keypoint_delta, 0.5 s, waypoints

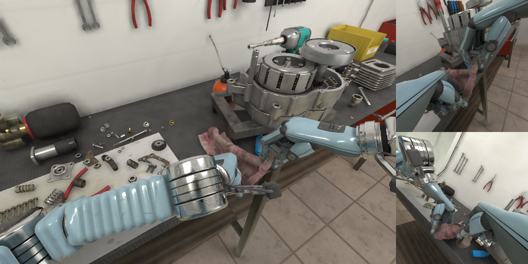R 165 345 294, -23 97 -2, -76 -16 63, 0, tips 17 83 125, 18 94 128, 7 70 80, -10 65 58, -22 62 51. L 93 418 268, 35 91 -21, -10 -19 -98, 0, tips 17 -82 125, 18 -96 128, 5 -58 81, -9 -58 63, -21 -61 52. Head -19 41. Camera 1356, 0 66 75, 100 0 0

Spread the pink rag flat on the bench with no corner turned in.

R490442529500501518503500521t501518492i505476490m501499496r500500500l501500500 L475431504506507539512497539t502480491i505523491m501501495r500500499l500500500
